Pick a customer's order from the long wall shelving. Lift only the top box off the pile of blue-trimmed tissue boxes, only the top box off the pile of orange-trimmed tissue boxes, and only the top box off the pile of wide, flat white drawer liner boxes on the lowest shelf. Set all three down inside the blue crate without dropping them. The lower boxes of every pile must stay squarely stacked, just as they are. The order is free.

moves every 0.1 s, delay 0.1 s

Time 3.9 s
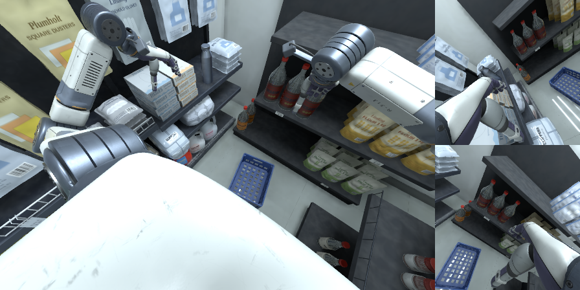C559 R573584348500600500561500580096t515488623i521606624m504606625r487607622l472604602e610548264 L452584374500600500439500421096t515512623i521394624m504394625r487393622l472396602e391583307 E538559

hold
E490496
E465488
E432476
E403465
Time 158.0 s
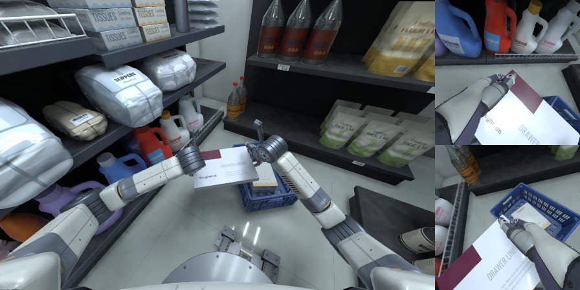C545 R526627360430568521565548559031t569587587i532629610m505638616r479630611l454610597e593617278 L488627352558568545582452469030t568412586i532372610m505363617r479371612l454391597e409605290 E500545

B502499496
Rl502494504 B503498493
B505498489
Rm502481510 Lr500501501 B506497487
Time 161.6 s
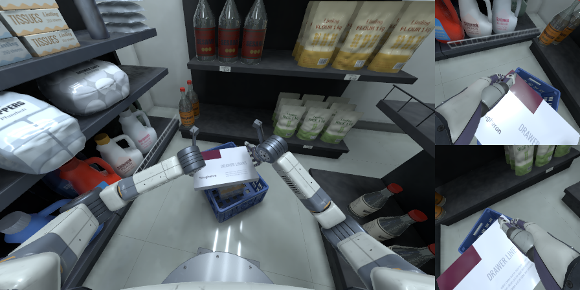C545 R526627360430568521564548559031t569587587i531629610m506638616r479629611l455609596e593617278 L488627352558568545582452469030t568412586i532372610m505362617r479371611l454391597e409605290 E500545

Rl502494504 B503500495
B505499491
B506498487
Rl501494504 B507499486
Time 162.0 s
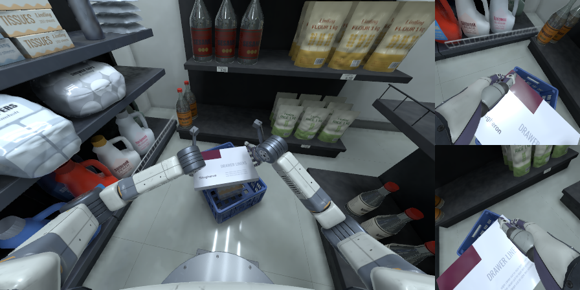C545 R526627360430568521565548559031t569587587i531629610m506637617r480629611l455609596e593617278 L488627352558568545582452469030t568412586i532372610m505362616r479371611l454391597e409605289 E500545

Rm502482509 B508499485
B508498485
Lm502519510 B507499487
B505500490
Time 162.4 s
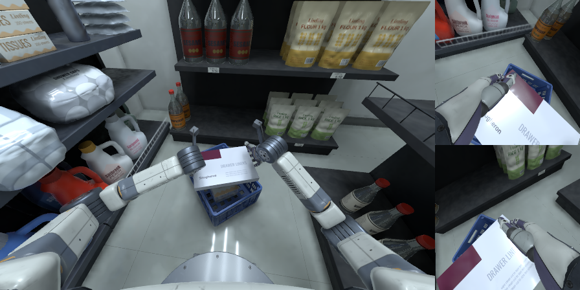C545 R526627360430568521564548559031t569587587i531629610m506637616r480629611l454609596e593617278 L488627352558568545582452469030t568412586i532372610m506362617r479371611l454391597e409605289 E500545

Ll502506503 B503500493
Rm501482510r500498502
Lr500501502
hold
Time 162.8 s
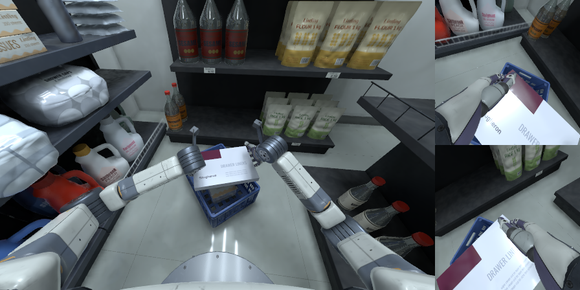C545 R526627360430568521564548559031t569587587i532629610m506638616r479630611l454609596e593617277 L488627352558568545582452469030t568412586i532372610m506363617r479371611l455391596e410605290 E500545

Ll502506504
hold
Rm502482511
hold
Rm502481511l502493505
Rr500497502 Lr500502501
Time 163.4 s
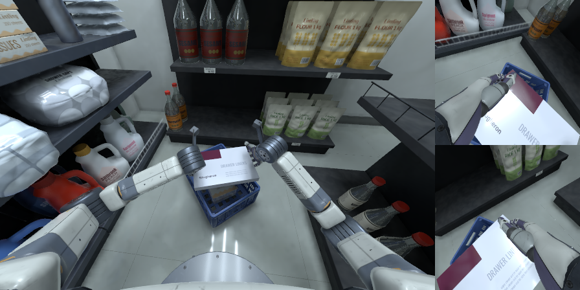C545 R526627360430568521564548559031t569587587i532629610m505638616r479630611l454609596e593617278 L488627352558568545582452469030t568412586i532372610m506363617r479370612l455391596e410605290 E500545

hold
Lr500502500
R490501497499499504500r501497501 L508499501l501506505
R489504496499503504500m502481510 L507502505501506496500r500502500
R488507494499508504500 L505506510500511496500
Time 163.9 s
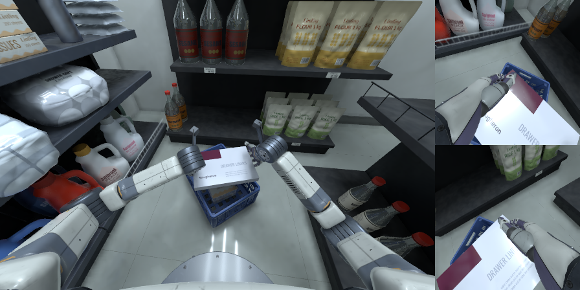C545 R526627360430568522565548559031t569587587i532629610m506638617r479629611l454609597e593617278 L488627353558568545582452468030t568412586i532372610m506362616r479371611l454391597e409605290 E500545

R487510493500512504500 L504509515500516496500
R486511493500515504500l502493504 L504510518500519496500r501502502
R485512493500516504500 L505511519501520496500
R485513494500516504500m502482509 L506511519501520496500
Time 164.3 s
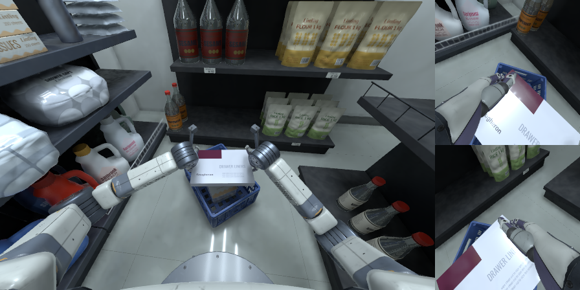C545 R525631358436568535575548545030t569587587i532629610m506637617r480629611l455609597e589621275 L486631359565569532574452453030t568412586i532372610m506362616r479371611l454391597e405602289 E500545

R484512495500516504500 L507511517500520496500l502507504
R483512495500516504500r500499502 L508511517500520496500e497492504
R482512496501516504500 L508511517500519496500l502506503e500492506
R483512497502516504500l502494504 L510511516499519495500
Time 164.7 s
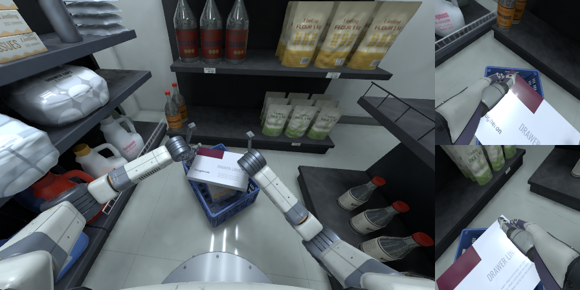C545 R523636357446568549584548525030t569587587i531629610m506637617r479629612l455609597e580625273 L485636367571569515560452436030t568412586i532372610m506362616r479371611l454391597e402599290 E500545

R482512497502516504500m501483509 L511512515499520496500
R482511498501517504500e473507498 L511512515499520496500r500501501
R481511499501517504500r500498501 L512512514499520496500
R481511501502517503500 L513512514498519496500
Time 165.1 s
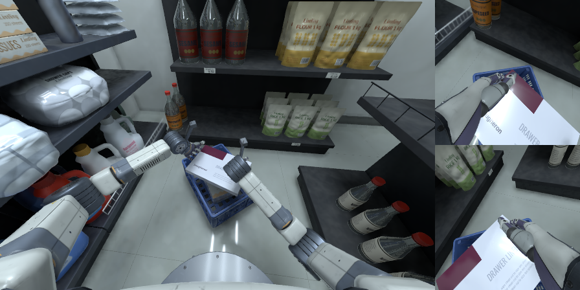C545 R519641355459568561587548504030t569587587i532629610m506637617r479630612l455609597e570628271 L485641374573568497543451424030t568412586i532372610m506362616r479371611l455391597e404596293 E500545

R481511502502516503500 L513512513498519497500
R481512502503516503500r500498501 L514513512498519497500
R482513503503515503500 L514515510499518496500
R483515503503514503500 L514518507498517497500
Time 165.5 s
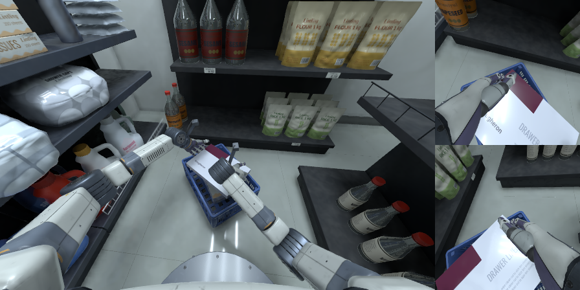C545 R515646355475568569586548483031t569587587i531629610m505637616r479629612l455609596e559629271 L486646381570568480523451416030t568412586i532372610m506362616r479370611l455391597e411595299 E500545

R486520504503510503500e484500500 L513523503498513497500r500502502
R489526504503506503500e496500501 L512529499497508497500
R493531506m502483510e502501499 L510536495497504498500
R495533506e502502495 L510537493l501505504
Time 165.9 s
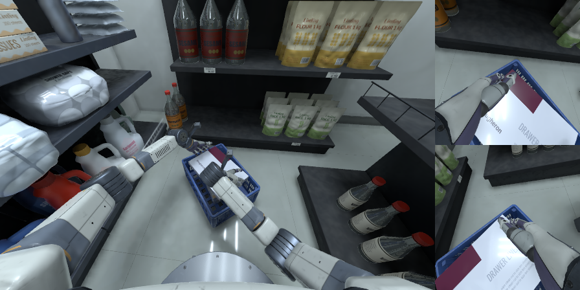C545 R512656355485568572583548472031t569587587i531629610m505637616r479629611l455609596e552629270 L487655384567568471512451413030t568412586i532372610m506362616r479370612l455391596e421596303 E500545

R495532505r501498501 L509536492
R495528505 L509532492
R495521505e494502492 L509526492497502497500
R495515505l501493504e493502492 L509520492
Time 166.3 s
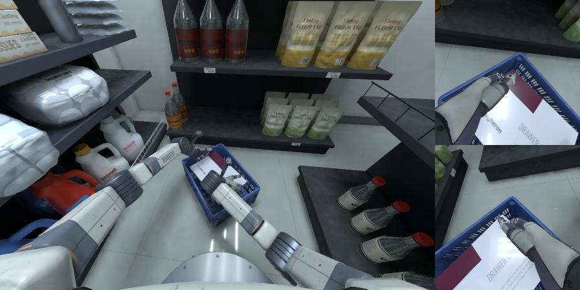C545 R512669355485568572583548472031t569587587i531629610m506638617r479629611l455609596e552630268 L487667384567568471511451413030t568412586i532372610m506362616r479370612l454391597e428599302 E500545

R495510506e494502495 L508515492
R495507506e496501497 L509512492
R495503506r500499501 L509508493r501502501
Lm501520511l502505503
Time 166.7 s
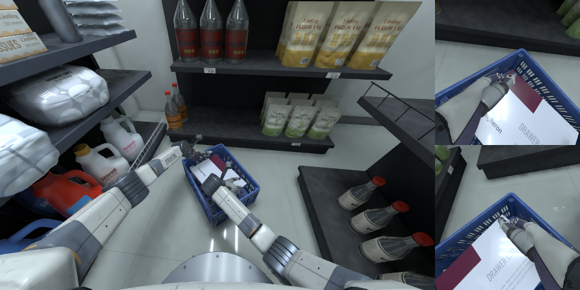C545 R512673355485568571583548472031t569587587i531629610m506638617r480629611l455609596e550631266 L487672384567568471511452413030t568412586i532372610m506362616r479370612l454391597e432601303 E500545

L509503492
Rm500483509 Lr500502501
hold
R497500504 L507503494l501505503
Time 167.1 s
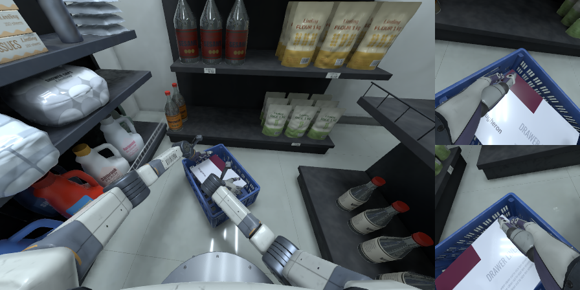C545 R512673355485569571583547471031t569587587i532629610m507637617r480629611l455609597e550631266 L487673385567568471511452413030t568412586i532372610m506362616r479371611l455391597e433601303 E500545

R499500501 L505502497
R502499497m500484509l500494504 L502501501
R505499494 L498501504r500501500l501504502
R506493493m499487507r500501500l500497502 L497495505m501516508r500499499l500502501
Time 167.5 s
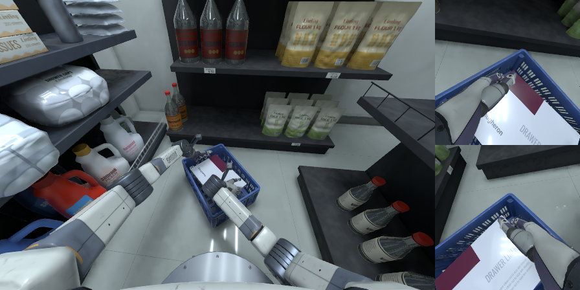C545 R513673353484568572583549472028t569587587i532629610m507633619r480629612l455605599e551632264 L486673386568567470510451413028t568412586i532372610m506367620r480372612l455395599e435600304 E500545

R505483494m499491505l499500500 L497484504m501512506r500498499l499498498
R503470497m499494503l499505497e507501499 L499470502m501507503l499495497
R502460499m500497501l499506496e505499505 L499459500m500502501
R502457500501497500500m501500500e506498508 L497457496500498500500m500499499e459493496
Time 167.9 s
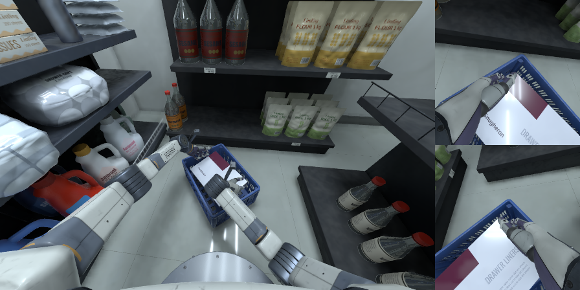C545 R515665351483566573582550473026t569587587i531629610m505628623r479630612l454606599e554633262 L485665388568566468509449414024t568412586i532372610m506375624r479370611l455392597e435597305 E500545

R504460501501493500500m501503499e510498507 L494461493500494500500m500496498e457493493
R507466501500489500500m501504498e516498505 L490468489499490499500m500495497e457494489
R509472501500487500500m500508495e521498504 L488472487499487499500m500490495
R509474502500485500500m500507495 L487475484500485499500m500491495
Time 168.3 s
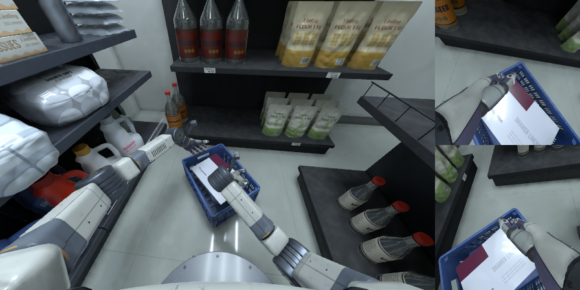C545 R516650351475566571584551482027t569587587i532629610m506631621r479630612l454609596e557632265 L483650385571566475518449416026t568412586i532372610m506371621r479370611l455391597e418594303 E500545

R510476503501484500500 L487475482500484499500
R509476504500484500500m500503498 L487477482500484499500
R509476504500484500500 L488476482499484500500
R507477504500485500500 L490477483499485500500
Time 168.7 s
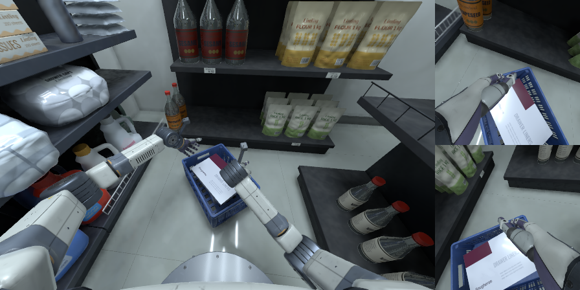C545 R519640352460566564586551501031t569587587i531629610m506637617r479630612l454609596e566631267 L477640379575566492536450421030t568412586i532372610m506363617r479370611l455391597e403593295 E500545

R507480505500487500500e519493509 L491480484500487499500m499500499
R504486504500491500500 L494486488500491499500
hold
L500498499m500499500
